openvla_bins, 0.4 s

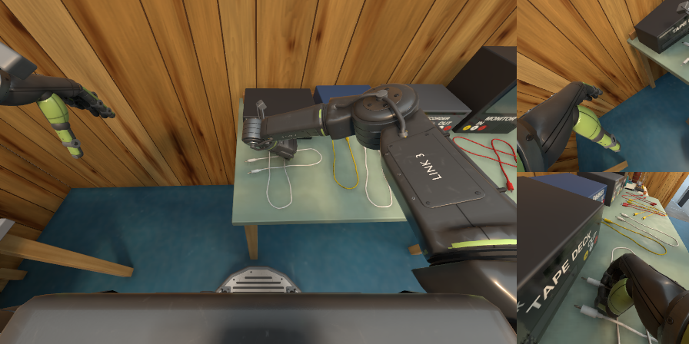R 94 -84 692, 0 21 98, 100 0 0, 0, tips 18 33 106, 19 53 108, 6 43 74, -10 40 67, -21 39 60. L -340 -85 369, -1 58 81, 0 81 -58, 96, tips 15 12 123, 21 -106 124, 4 -106 125, -13 -107 122, -28 -104 102. Base. Head 0 54. Camera 1326, 0 -59 -81

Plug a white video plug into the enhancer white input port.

128 126 125 128 128 128 1 129 133 126 129 127 126 128 128 126 128 128 126 129 128 126 128 128 128 128 128 128 255 128 128 128 128 128 128 128 128 128 128 128 128 128 128 128 128 128 128 128 128
